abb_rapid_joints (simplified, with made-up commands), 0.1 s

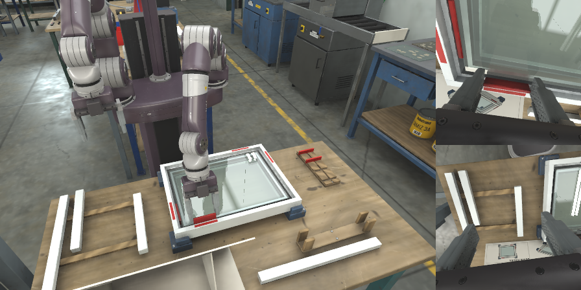R joints 12 -6 17 118 0 51 -12, 334 -246 309, 0 0 -100, 0 100 0, 94. L joints -28 56 5 87 -25 16 46, 538 -36 84, 31 -3 -95, 9 100 0, 69. Torso joints 769. Base. Camera 1036 -189 741, -73 30 -61, 39 92 -1
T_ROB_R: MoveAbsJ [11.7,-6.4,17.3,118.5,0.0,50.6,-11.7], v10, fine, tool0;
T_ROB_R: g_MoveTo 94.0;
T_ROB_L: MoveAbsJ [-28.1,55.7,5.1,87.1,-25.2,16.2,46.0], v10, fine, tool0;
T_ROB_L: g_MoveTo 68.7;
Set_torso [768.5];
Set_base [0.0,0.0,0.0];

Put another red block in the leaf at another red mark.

T_ROB_L: MoveAbsJ [-28.2,56.1,5.9,86.5,-28.1,15.3,48.9], v40, fine, tool0;
T_ROB_L: g_MoveTo 58.7;
